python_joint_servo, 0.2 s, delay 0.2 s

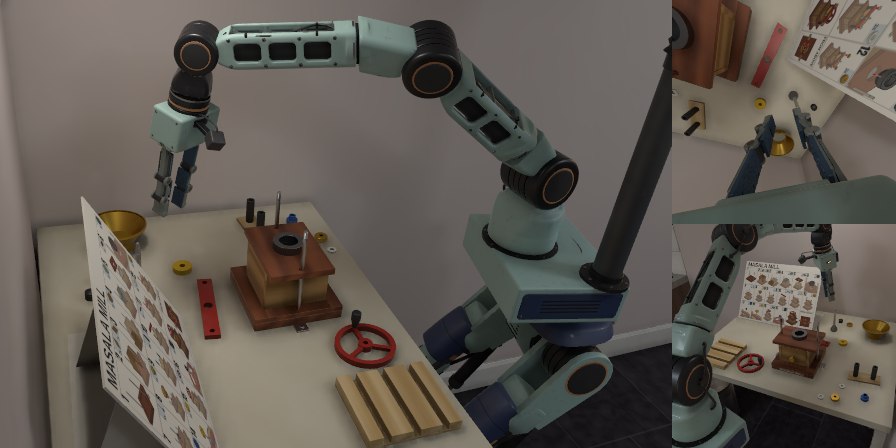R joints -18 47 -32 55 18 72 -147, 701 3 210, 16 -11 -98, 64 77 2, 34. Torso joints 303. Camera 648 1057 783, -19 -85 -50, -98 16 11
arm.servo_j([-0.310, 0.829, -0.554, 0.968, 0.316, 1.263, -2.571])
arm.gripper.move(0.034)
torso.move(0.303)

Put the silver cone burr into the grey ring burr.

arm.servo_j([-0.233, 0.992, -0.492, 0.750, 0.298, 1.228, -2.688])
